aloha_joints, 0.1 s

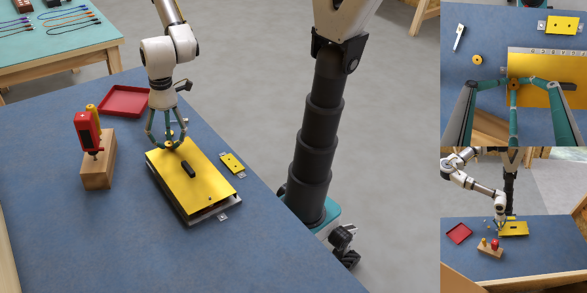R joints 80 45 -110 114 71 -69 16, 493 -170 69, -1 0 -100, 54 84 0, 22, tips 0 -17 199, 15 9 199, -15 8 199. Torso joints 525. Base. Camera 885 592 808, -45 -59 -67, -79 61 0
[1.394, 0.785, -1.922, 1.987, 1.248, -1.197, 0.286, 0.13, 0.000, -0.017, 0.199, 0.015, 0.009, 0.199, -0.015, 0.008, 0.199, 0.525, 0.000, 0.000, 0.000]

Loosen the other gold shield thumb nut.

[1.446, 0.772, -1.985, 1.990, 1.268, -1.163, -0.380, 0.04, 0.000, -0.008, 0.196, 0.004, 0.001, 0.194, -0.003, 0.005, 0.195, 0.525, 0.000, 0.000, 0.000]
